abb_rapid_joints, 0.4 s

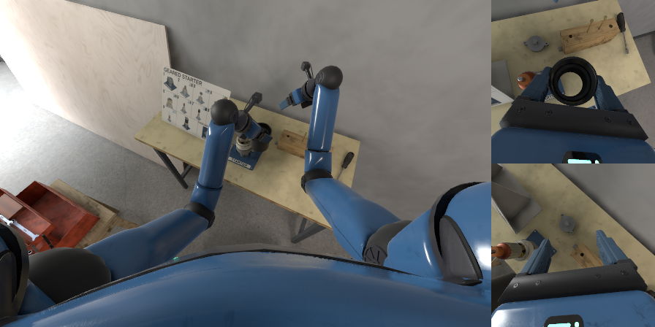R joints 9 35 98 18 -102 157, 689 -243 276, 53 22 -82, 39 -92 0, 80. L joints -27 26 113 20 -103 159, 537 -97 276, 33 -54 -77, -85 -53 0, 76. Torso joints 700. Base. Camera 99 -6 790, 51 -4 -86, -7 -100 0
T_ROB_R: MoveAbsJ [8.9,35.3,98.0,18.0,-101.9,157.0], vmax, fine, tool0;
T_ROB_R: g_MoveTo 80.3;
T_ROB_L: MoveAbsJ [-26.7,25.7,113.3,20.0,-103.2,159.4], vmax, fine, tool0;
T_ROB_L: g_MoveTo 76.2;
Set_torso [699.9];
Set_base [0.0,0.0,0.0];

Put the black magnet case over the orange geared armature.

T_ROB_R: MoveAbsJ [8.9,35.2,98.2,18.0,-102.0,157.1], vmax, fine, tool0;
T_ROB_L: MoveAbsJ [-20.4,34.4,109.0,21.4,-107.3,160.0], vmax, fine, tool0;
T_ROB_L: g_MoveTo 66.2;
Set_base [-0.1,-0.1,0.0];
